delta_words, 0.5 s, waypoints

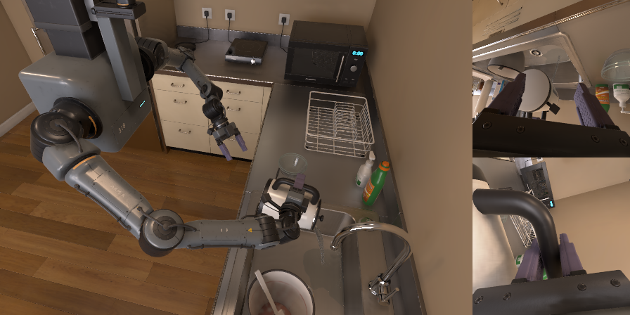R 222 737 654, 36 0 93, 5 -100 -3, 27. L 6 817 880, 47 70 -53, 75 0 67, 76. Base. Camera 1917, 0 69 72, 100 -1 0

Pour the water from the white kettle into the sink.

R right 5 up 1 near 1 tipaway 3 tipleft 9 close 27 L right 1 up 1 B500500500
